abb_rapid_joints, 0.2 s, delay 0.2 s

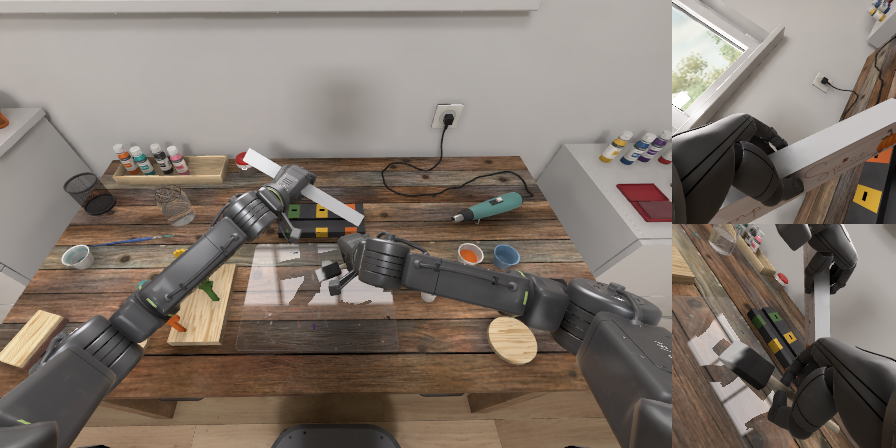R joints 45 32 -77 115 16 -73 60, 458 -27 878, 6 0 -100, 94 35 6, 0, tips 15 29 90, 16 45 91, 5 38 52, -8 36 47, -18 35 43. L joints 31 27 -44 98 8 -35 20, 621 72 947, 59 -10 -80, -66 51 -55, 17, tips 13 -20 104, 18 -57 105, 4 -42 103, -10 -45 102, -24 -48 92. Torso joints 775. Base. Head 0 52. Camera 129 0 1439, 62 0 -79, 0 -100 0
T_ROB_R: MoveAbsJ [45.5,32.4,-76.6,115.2,16.5,-73.4,60.0], vmax, fine, tool0;
T_ROB_R: g_MoveTo 0.4;
T_ROB_R: Set_thumb [15.0,28.5,90.4];
T_ROB_R: Set_index [15.7,45.3,91.3];
T_ROB_R: Set_middle [5.4,37.7,52.4];
T_ROB_R: Set_ring [-8.1,35.9,47.0];
T_ROB_R: Set_little [-18.5,35.2,42.8];
T_ROB_L: MoveAbsJ [30.7,27.4,-43.6,97.7,7.7,-34.8,19.7], vmax, fine, tool0;
T_ROB_L: g_MoveTo 16.7;
T_ROB_L: Set_thumb [12.7,-20.1,104.4];
T_ROB_L: Set_index [17.9,-56.9,105.4];
T_ROB_L: Set_middle [3.7,-41.9,103.4];
T_ROB_L: Set_ring [-10.2,-44.8,102.3];
T_ROB_L: Set_little [-24.0,-47.7,92.0];
Set_torso [775.2];
Set_base [0.0,0.0,0.0];
Set_head [0.1,51.6];

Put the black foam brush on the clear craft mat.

T_ROB_R: MoveAbsJ [39.7,13.6,-78.7,90.4,10.4,-69.6,68.0], vmax, fine, tool0;
T_ROB_R: g_MoveTo 0.0;
T_ROB_R: Set_thumb [15.5,32.8,88.9];
T_ROB_R: Set_index [17.1,40.5,88.4];
T_ROB_R: Set_ring [-8.2,35.6,46.9];
T_ROB_R: Set_little [-18.2,35.2,42.8];
T_ROB_L: MoveAbsJ [31.7,16.0,-36.2,83.4,18.7,-43.1,32.4], vmax, fine, tool0;
T_ROB_L: g_MoveTo 1.5;
T_ROB_L: Set_thumb [12.8,-33.6,101.2];
T_ROB_L: Set_index [17.3,-46.9,102.8];
T_ROB_L: Set_middle [3.7,-42.3,103.1];
T_ROB_L: Set_ring [-10.2,-44.7,102.3];
T_ROB_L: Set_little [-23.8,-47.2,91.9];
Set_base [-0.1,0.2,0.0];
